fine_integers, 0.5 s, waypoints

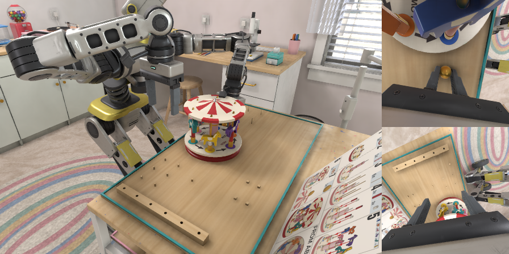R 385 -270 241, 0 0 -100, -99 13 0, 76. L 397 92 24, -3 -17 -98, -98 19 0, 27. Base. Camera 793 -739 527, -49 72 -50, 83 56 0
38512,-27019,24062,-20663,23621,14,7641,39702,9247,2394,19146,-23109,1667,2656,0,0,0

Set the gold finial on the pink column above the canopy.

38531,-26959,24014,-20840,23522,-5,7641,39700,9265,8465,19147,-23114,1706,1854,-2,2,3
